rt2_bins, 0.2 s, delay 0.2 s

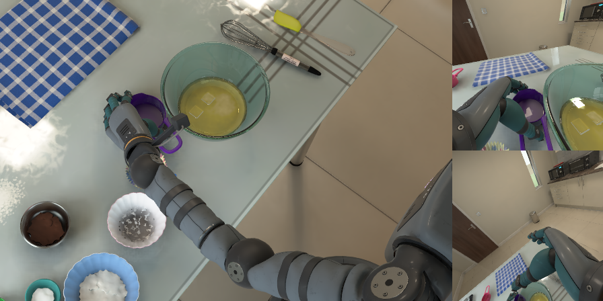R 471 -190 496, 68 58 -45, 64 -77 0, 96, tips 15 -12 123, 21 106 124, 4 106 125, -13 107 122, -28 104 102. L 635 54 23, 9 -58 -81, -99 6 -15, 96, tips 15 12 123, 21 -102 125, 4 -106 125, -13 -107 122, -28 -104 102. Camera 198 563 1401, 17 -37 -91, -79 -61 9

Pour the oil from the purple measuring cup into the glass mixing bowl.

0 128 128 128 128 128 128 0 128 128 128 128 128 128 128 128 128 128 128 128 128 128 128 128 131 132 128 128 128 0 128 128 128 128 128 128 128 128 128 128 128 128 128 128 128
